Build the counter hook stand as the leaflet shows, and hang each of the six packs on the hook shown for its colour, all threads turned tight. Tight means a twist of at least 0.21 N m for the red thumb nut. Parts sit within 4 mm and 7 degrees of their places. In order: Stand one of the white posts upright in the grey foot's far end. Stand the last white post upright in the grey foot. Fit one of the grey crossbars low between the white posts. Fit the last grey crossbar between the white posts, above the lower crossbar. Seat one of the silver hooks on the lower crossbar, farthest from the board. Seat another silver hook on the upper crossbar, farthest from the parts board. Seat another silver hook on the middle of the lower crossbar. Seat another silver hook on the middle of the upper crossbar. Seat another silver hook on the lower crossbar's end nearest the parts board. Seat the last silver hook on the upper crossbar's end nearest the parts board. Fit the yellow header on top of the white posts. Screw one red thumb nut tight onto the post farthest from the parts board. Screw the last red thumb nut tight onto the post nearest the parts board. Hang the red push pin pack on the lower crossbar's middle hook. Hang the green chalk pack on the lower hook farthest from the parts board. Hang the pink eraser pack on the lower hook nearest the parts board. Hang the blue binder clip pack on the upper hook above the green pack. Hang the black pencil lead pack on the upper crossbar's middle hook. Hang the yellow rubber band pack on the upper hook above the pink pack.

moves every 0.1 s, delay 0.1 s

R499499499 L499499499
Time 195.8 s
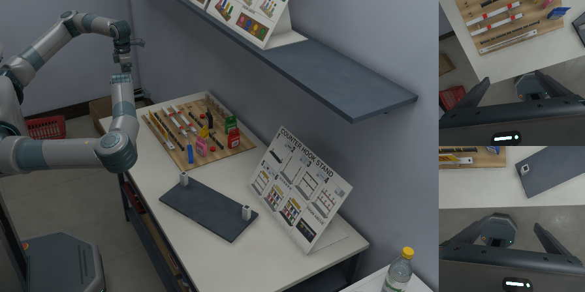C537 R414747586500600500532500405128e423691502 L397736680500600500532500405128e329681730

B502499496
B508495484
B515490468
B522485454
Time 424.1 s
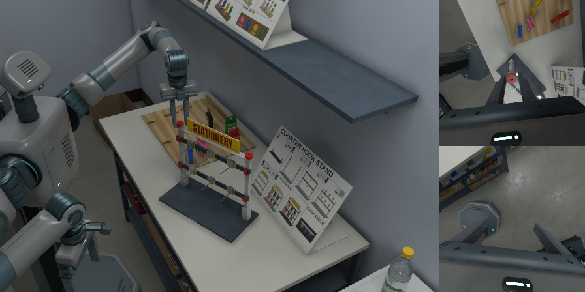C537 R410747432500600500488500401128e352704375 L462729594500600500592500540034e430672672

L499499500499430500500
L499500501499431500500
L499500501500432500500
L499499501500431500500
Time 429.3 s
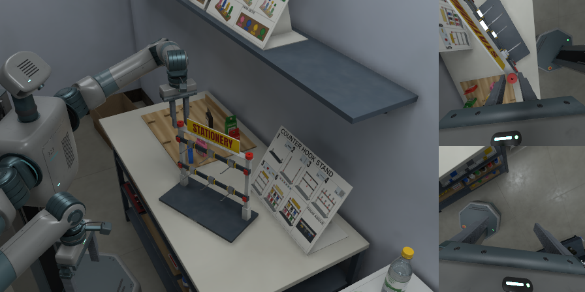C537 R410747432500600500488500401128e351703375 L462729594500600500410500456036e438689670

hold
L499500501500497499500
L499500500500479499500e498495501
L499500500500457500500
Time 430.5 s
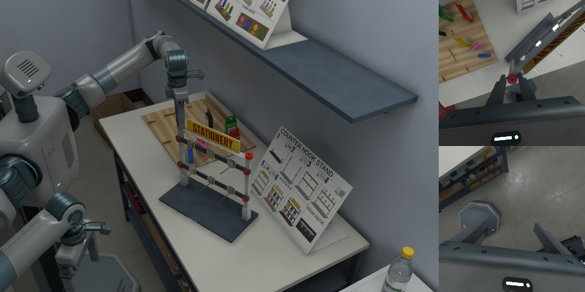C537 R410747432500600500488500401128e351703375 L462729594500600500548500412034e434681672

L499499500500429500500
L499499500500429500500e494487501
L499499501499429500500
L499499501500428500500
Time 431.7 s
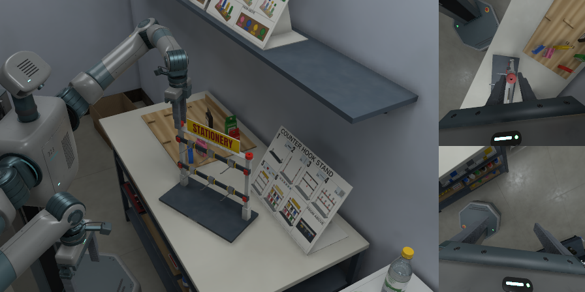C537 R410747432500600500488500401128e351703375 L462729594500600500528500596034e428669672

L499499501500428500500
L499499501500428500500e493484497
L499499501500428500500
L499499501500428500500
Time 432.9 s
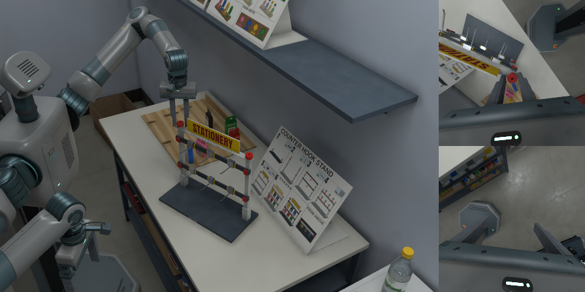C537 R410747432500600500488500401128e352703375 L462729594500600500400500506027e422656669

hold
L499499500500503500500
L499499500500521500500
L499499500500543500500
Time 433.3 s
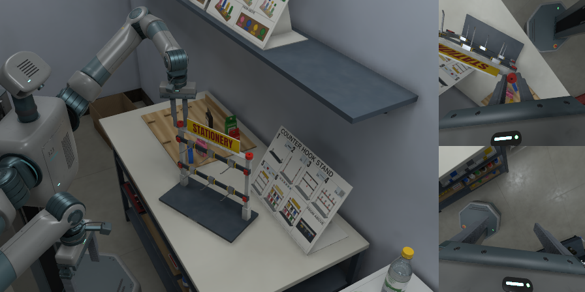C537 R410747432500600500488500401128e352703375 L462729594500600500400500508027e422656669

L499499501500560500500e508514503
L499499501500568500500
L499499501500570499500
L499499501500571499500e508516503
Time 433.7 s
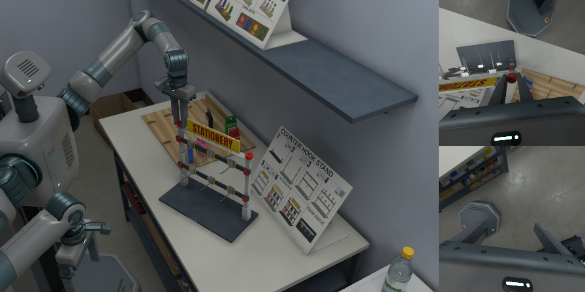C537 R410747432500600500488500401128e352703375 L462729594500600500426500567027e424660670

L499499501500571500500
L499499501500572500500
L499499501500572499500e508514501
L499499501500572499500
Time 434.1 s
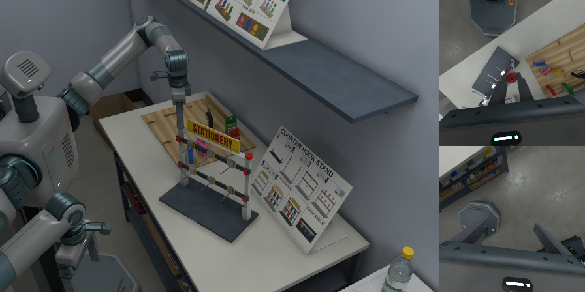C537 R410747432500600500488500401128e351704375 L462729594500600500499500600027e427666671

L499499501500572499500
L499499501500572499500e506513501
L499499501500572499500
L499499501500571499500
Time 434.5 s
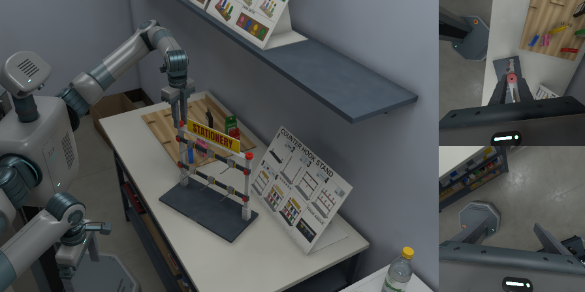C537 R410747432500600500488500401128e351703375 L462729594500600500573500569027e429671672

L499499501500571499500e507514500
L499499501500571499500
L500499501500572499500e506511499
L500499501500572499500
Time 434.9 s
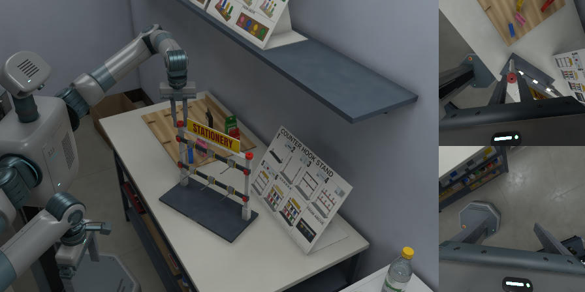C537 R410747432500600500488500401128e351703375 L462729594500600500600500494027e431675672

L500499501500572499500
L500499501500572499500e506512499
L500499501500572499500
L499499500500572499500
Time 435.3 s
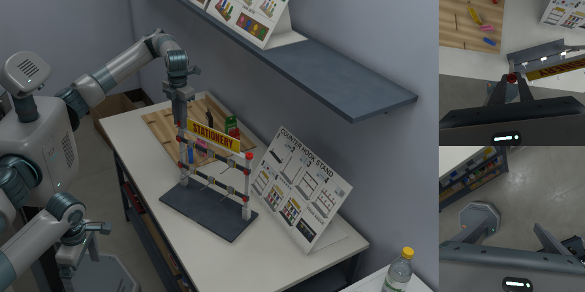C537 R410747432500600500488500401128e351703375 L462729594499600500564500423027e433679672

L499499500500572499500e506511498
L499499500500571499500
L500499500500571499500
L500499500500572499500e506513498
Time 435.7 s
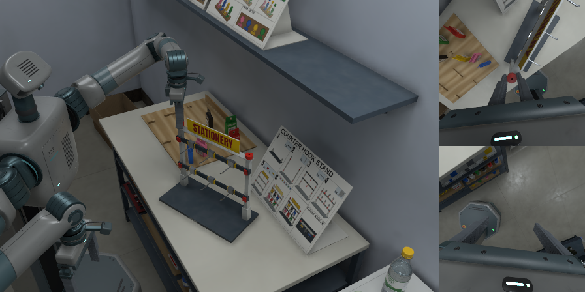C537 R410747432500600500488500401128e351703375 L462729594500600500487500401027e435683671

L500499500500572500500
L500499500500569500500e505510498
L499499500500551500500
L499499500499529499500
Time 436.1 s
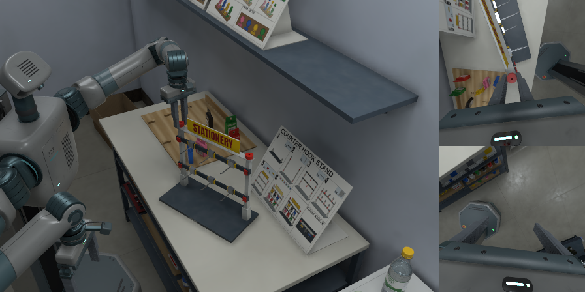C537 R410747432500600500488500401128e351703375 L462729594500600500416500446027e437688671

hold
hold
hold
L499499500500500500500
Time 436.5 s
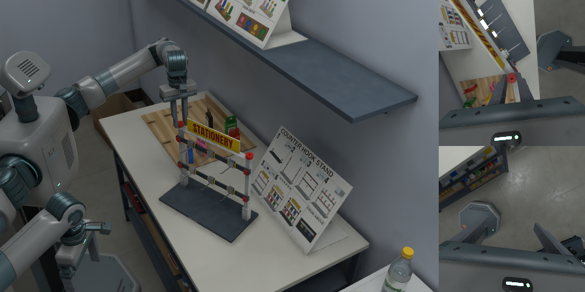C537 R410747432500600500488500401128e351703375 L462729594500600500411500455027e437688671

hold
hold
L500499501500500500510
L500499501500500500507
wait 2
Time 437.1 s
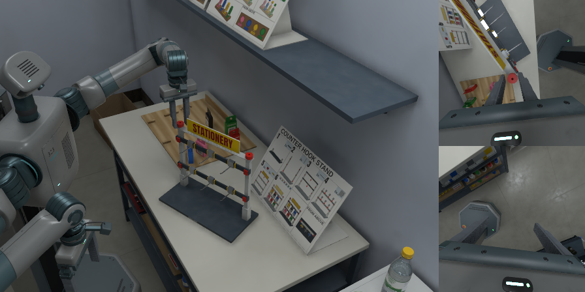C537 R410747432500600500488500401128e351703375 L462729594500600500411500454034e437688671

L498500501500490500500
L498500501500468500500
L499500501499448500500e495490502
L499499501499435500500
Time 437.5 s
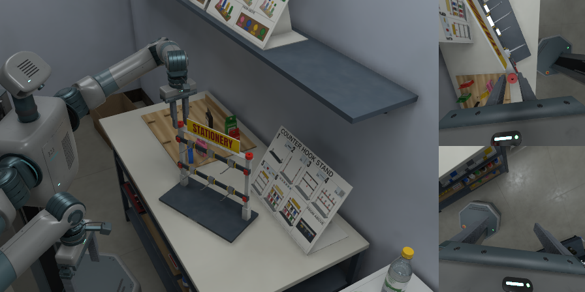C537 R410747432500600500488500401128e351703375 L462729594500600500427500432034e437687671

L499499501500430500500
L499499500500429500500
L499499500500428500500e495488501
L499499500500428500500
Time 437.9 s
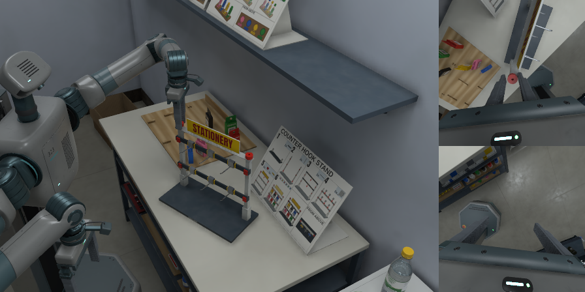C537 R410747432500600500488500401128e351703375 L462729594500600500499500400034e435683671

L499499501500428500500
L499499501500428500500e494488502
L499499501500429500500
L499499501500429500500
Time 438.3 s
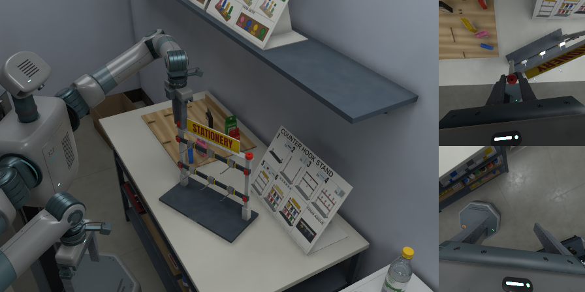C537 R410747432500600500488500401128e351704375 L462729594500600500565500424034e434680672

L499499500500428499500e494487501
L499499500500428499500
L498499501500428499500
L498499501499428500500e494488500
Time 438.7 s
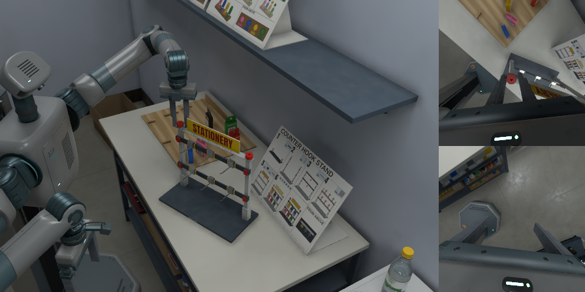C537 R410747432500600500488500401128e352704375 L462729594500600500600500496034e432676672

L499499501499428500500
L500499501499428500500e493485499
L499500501500429500500
L499499501500429500500
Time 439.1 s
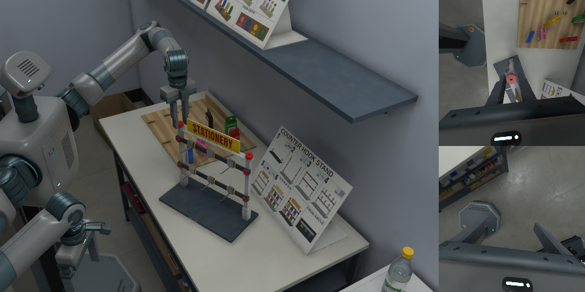C537 R410747432500600500488500401128e351703375 L462729594500600500571500571034e430672672

L499499501500428500500e494486498
L499499501500428500500
L499499500500428500500
L499499500500428500500e493484496
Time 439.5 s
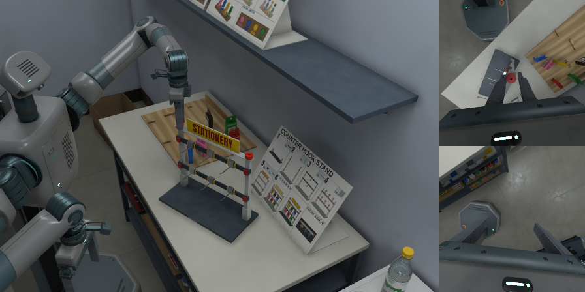C537 R410747432500600500488500401128e351703375 L462729594500600500496500600034e427667672

L499499500500429500500
L499499501500429500500
L499499501500428500500e493483495
L499500501500428500500
